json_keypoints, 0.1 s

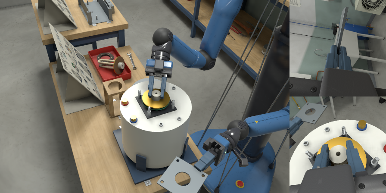R 539 -61 1013, 55 67 -50, 78 -63 1, 32. L 548 208 914, 98 21 0, 0 0 -100, 5. Base. Camera 955 526 1691, -38 -61 -69, -85 52 1
{"right": {"points": [473.4, -141.4, 1073.3, 518.9, -44.6, 1013.0, 559.4, -77.5, 1013.3]}, "left": {"points": [430.5, 183.1, 914.1, 547.8, 208.5, 901.3, 547.9, 208.4, 926.0]}, "base": [0.0, 0.0, 0.000]}

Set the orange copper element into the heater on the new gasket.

{"right": {"points": [472.9, -141.6, 1070.9, 531.0, -54.9, 1011.0, 546.6, -67.5, 1011.1]}, "left": {"points": [430.4, 183.0, 914.7, 547.7, 208.5, 905.6, 547.6, 208.4, 925.6]}}
